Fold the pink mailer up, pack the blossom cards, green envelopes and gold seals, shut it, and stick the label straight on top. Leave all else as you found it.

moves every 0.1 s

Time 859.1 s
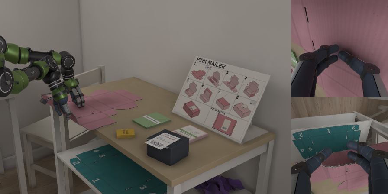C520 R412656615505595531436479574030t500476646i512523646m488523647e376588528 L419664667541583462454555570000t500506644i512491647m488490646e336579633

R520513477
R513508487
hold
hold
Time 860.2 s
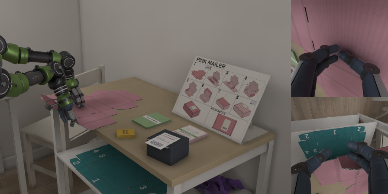C520 R418659609504596529436479574030t500476645i512523646m488523647e375588526 L419664667541583462454555570000t500506644i512491647m488490646e336579632

R501500501
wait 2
R508505503500499500500
R517508506500498499500
R527503511500498501500
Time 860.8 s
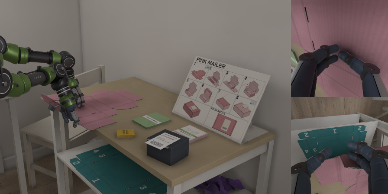C520 R421661610504595530435480573030t500476645i512523646m488523647e376588528 L419664667541583462454555570000t500506644i512491647m488490646e336579632

R531495516499499503500
R530489525499499504500
R524488532498500504500
R513489538498500504500
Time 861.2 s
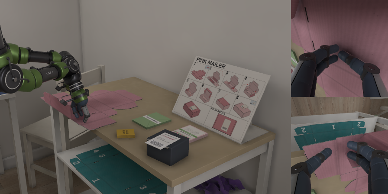C520 R431658619499596528436478573029t500476645i512523646m488522647e381587539 L419664667541583462454555570000t500506644i512491647m488490646e336579632

R502491541498500504500m500501500
R492494541498500504500
R484496538497500504500
R475500532496500504500
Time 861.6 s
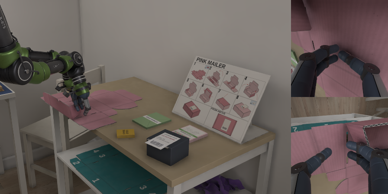C520 R428656633494597525437477574029t500476645i512522646m488523647e387585552 L419664667541583462454555570000t500506644i512491647m488490646e336579632

R470503526495500503500
R469505517495500502500i500502500
R473505510496500502500
R483503504
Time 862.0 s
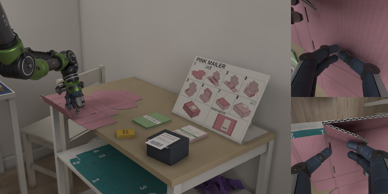C520 R417657638492598520437479575029t500476645i512522646m488523647e386582560 L419664667541583462454555570000t500506644i512491647m488490646e336579632

R494501501i500502501
R510497498501500500500
R524494495502500499500i500502501
R534493486504500498500
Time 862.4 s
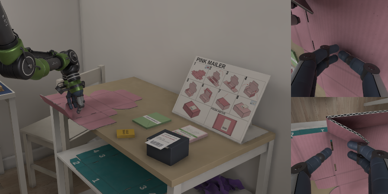C520 R421656638492597521437479575030t500476645i512524647m488523647e387582560 L419664667541583462454555570000t500506644i512491647m488490646e336579632

R540495477506500497500
R543500473510499497500i500499500
R545504477514499498500
R546505491517501501500
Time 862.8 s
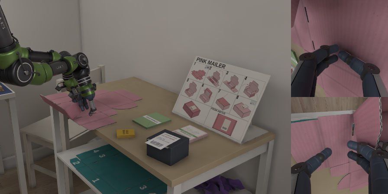C520 R437656630493594534436470571030t500476645i512523647m488523647e388585550 L419664667541583462454555570000t500506644i512491647m488490646e336579632

R547503507520503505500
R547501521521506508500
R546501527521507509500
R539500527518507508500
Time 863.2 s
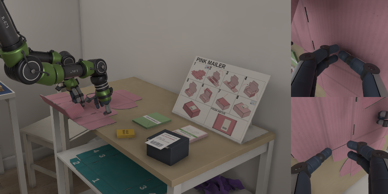C520 R454656637487581557445446564030t500476645i512523647m488523647e395583552 L419664667541583462454555570000t500506644i512491647m488490646e336579632

R531500522515506507500
R519499513509504504500
hold
hold
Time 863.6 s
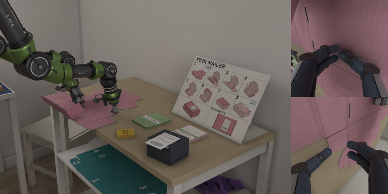C520 R460655642486574566451437560030t500476645i512523647m488523647e402581556 L419664667541583462454555570000t500506644i512491647m488490646e336579632

R499500501
hold
hold
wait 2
R499501500
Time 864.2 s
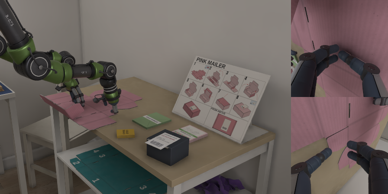C520 R460655642486574566451437560030t500476645i512523647m488523647e401581556 L419664667541583462454555570000t500506644i512491647m488490646e336579632

hold
hold
R500500500
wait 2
R499506502
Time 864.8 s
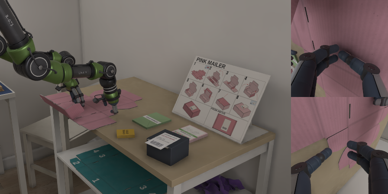C520 R460656642486574566451437560030t500476645i512523647m488523647e401581555 L419664667541583462454555570000t500506644i512491647m488490646e336579632

R498511503
R497515503
R497515504
R494511507
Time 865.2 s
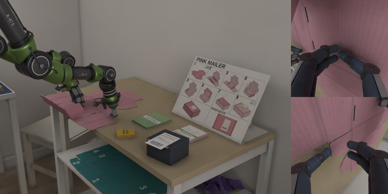C520 R459661643486574566451437560030t500476645i512523647m488523647e402580557 L419664667541583462454555570000t500506644i512491647m488490646e336579632

R492505511
R493497509
R495492506
R496486505
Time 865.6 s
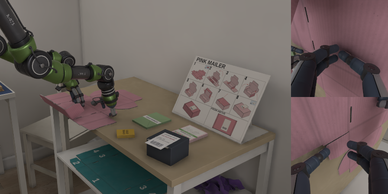C520 R457659645487574566451438561034t500472646i512523647m488523647e402580558 L419664667541583462454555570000t500506644i512491647m488490646e336579632

R496481506t500504500
R493477509t500506499
R490475512t500507499
R487476517t500509499
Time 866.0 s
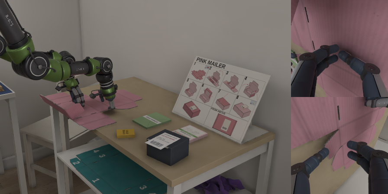C520 R455651647487575565450438561035t500471646i512523647m488523647e400581557 L419664667541583462454555570000t500507644i512491647m488490646e336579632

R484479521t500510498
R480484526t500510498
R479490529t500507499
R478496529t500502500
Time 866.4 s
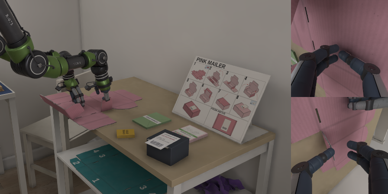C520 R449645655487574566450438561024t500482644i512523647m488523647e398580559 L419664667541583462454555570000t500507644i512491647m488490646e336579632

R478502528501500501500t500499501
R479509527t500497501
R480515526t500496501
R483520523t500496501
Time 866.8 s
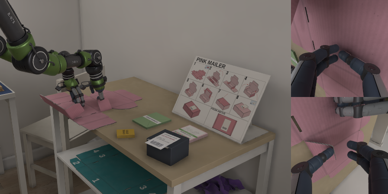C520 R441649665486574566451437560026t500480645i512523647m488523647e398578565 L419664667541583462454555570000t500507644i512491647m488490646e336579632

R486523518t500496501
R490521513t500496501
R494517508
R497510504t500497500
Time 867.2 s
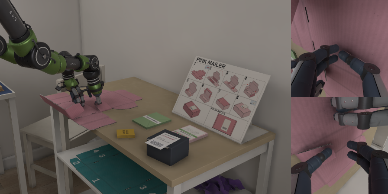C520 R437655669486574566451437560030t500476646i512523647m488523647e398576570 L419664667541583462454555570000t500507644i512491647m488490646e336579632

R499503501
R503492496
R508482491
R515475482
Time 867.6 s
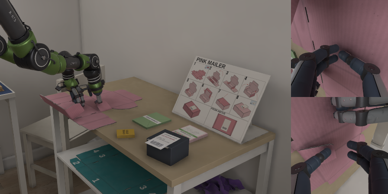C520 R439652667486574566451437560031t500475645i512523647m488523647e398577569 L419664667541583462454555570000t500507644i512491647m488490646e336579632

R520473475499500500500
R523475472496499498500t500501500
R523480474490498496500
R518486481482496493500
